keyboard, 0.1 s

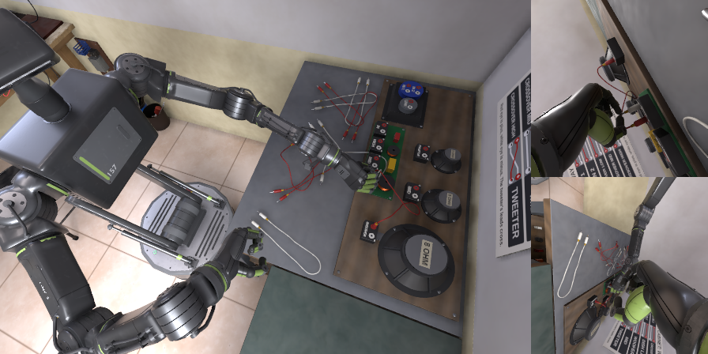R -52 583 121, 76 64 8, -21 12 97, 10, tips 17 29 106, 18 65 107, 6 44 74, -10 40 66, -21 39 60. L 269 727 365, 94 32 15, -14 -4 99, 0, tips 17 -37 107, 19 -55 109, 6 -43 71, -10 -40 64, -21 -39 58. Base. Camera 807, -8 88 46, 100 9 0

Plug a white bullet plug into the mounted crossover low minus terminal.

L> index 1 4 -1
